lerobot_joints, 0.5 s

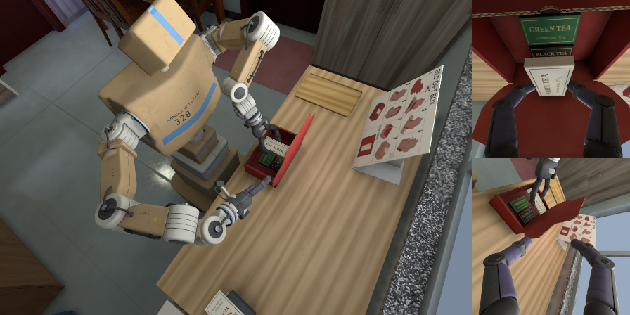R joints 105 41 -84 70 -59 48 84, 512 -157 286, 8 87 -50, 48 40 78, 66, tips 0 -41 146, 0 41 147. L joints 124 -3 -116 112 -68 -14 114, 450 74 126, 59 1 -81, -1 100 0, 49, tips 0 33 145, 0 -33 146. Torso joints 413. Base. Camera 646 -367 962, -32 33 -89, 83 55 -10
{"right_j1.pos": 104.6, "right_j2.pos": 41.1, "right_j3.pos": -84.1, "right_j4.pos": 69.9, "right_j5.pos": -58.5, "right_j6.pos": 48.5, "right_j7.pos": 83.7, "right_grip.pos": 52, "right_thumb_x.pos": 0.0, "right_thumb_y.pos": -41.4, "right_thumb_z.pos": 146.2, "right_index_x.pos": 0.0, "right_index_y.pos": 40.8, "right_index_z.pos": 146.6, "left_j1.pos": 123.9, "left_j2.pos": -3.3, "left_j3.pos": -115.9, "left_j4.pos": 111.9, "left_j5.pos": -68.3, "left_j6.pos": -14.0, "left_j7.pos": 114.3, "left_grip.pos": 39, "left_thumb_x.pos": 0.0, "left_thumb_y.pos": 32.9, "left_thumb_z.pos": 145.5, "left_index_x.pos": 0.0, "left_index_y.pos": -32.7, "left_index_z.pos": 146.3, "t1.pos": 413.3, "forward.pos": 0.0, "left.pos": 0.0, "turn_left.pos": 0.0}

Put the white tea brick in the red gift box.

{"right_j1.pos": 104.6, "right_j2.pos": 41.1, "right_j3.pos": -84.1, "right_j4.pos": 69.9, "right_j5.pos": -58.5, "right_j6.pos": 48.5, "right_j7.pos": 83.8, "right_grip.pos": 52, "right_thumb_x.pos": 0.0, "right_thumb_y.pos": -41.6, "right_thumb_z.pos": 146.2, "right_index_x.pos": 0.0, "right_index_y.pos": 41.1, "right_index_z.pos": 146.6, "left_j1.pos": 113.3, "left_j2.pos": -6.8, "left_j3.pos": -122.2, "left_j4.pos": 108.3, "left_j5.pos": -66.2, "left_j6.pos": -24.0, "left_j7.pos": 115.1, "left_grip.pos": 27, "left_thumb_x.pos": 0.0, "left_thumb_y.pos": 2.5, "left_thumb_z.pos": 134.7, "left_index_x.pos": 0.0, "left_index_y.pos": 10.4, "left_index_z.pos": 127.4, "t1.pos": 413.2, "forward.pos": 0.0, "left.pos": 0.2, "turn_left.pos": 0.0}
